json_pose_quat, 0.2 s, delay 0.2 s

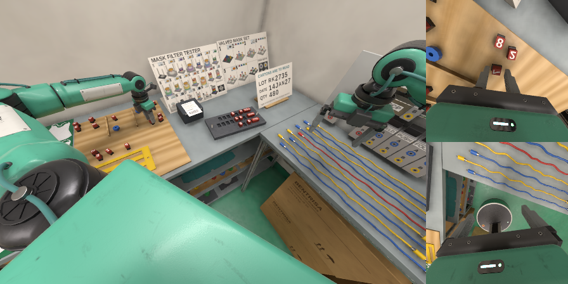R 560 -141 232, 0 0 -100, 0 -100 0, 110. L 459 619 42, -1 0 -100, -12 -99 1, 35. Base. Head 29 51. Camera 121 39 562, 55 31 -78, 49 -87 0
{"right": {"position": [0.560, -0.141, 0.232], "rotation": [0.001, 1.000, 0.000, -0.001], "gripper": 0.110}, "left": {"position": [0.459, 0.619, 0.042], "rotation": [0.003, 0.998, -0.063, -0.007], "gripper": 0.035}, "base": [0.000, 0.000, 0.000], "head": [0.515, 0.888]}

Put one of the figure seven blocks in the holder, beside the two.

{"right": {"rotation": [0.000, 1.000, 0.000, -0.001]}, "left": {"position": [0.459, 0.619, 0.037], "rotation": [0.003, 0.998, -0.060, -0.006]}}
